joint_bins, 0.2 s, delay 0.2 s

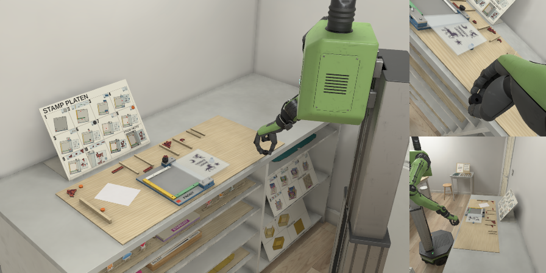R joints -50 54 97 -15 66, 222 -443 79, -2 3 -100, 97 -23 -3, 18, tips 15 29 124, 23 61 125, 7 63 125, -10 43 56. Torso joints 900. Base. Camera 167 1230 1067, 16 -86 -49, -98 -19 2

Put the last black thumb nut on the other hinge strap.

128 128 128 128 128 10 128 128 128 128 128 128 128 128 128 128 128 128 128 128 128 152
